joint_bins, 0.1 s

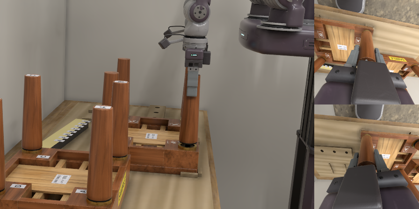R joints -34 19 46 104 1 12 -161, 303 -22 1101, -1 -1 -100, -26 96 0, 45. L joints 19 16 46 113 -5 6 165, 302 273 1100, -2 0 -100, 1 100 0, 45. Torso joints 972. Base. Camera 329 1748 1391, 5 -97 -22, -100 -6 6

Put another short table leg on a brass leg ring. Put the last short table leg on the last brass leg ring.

128 128 128 128 128 128 128 81 128 128 128 128 128 128 128 82 128 128 128 128
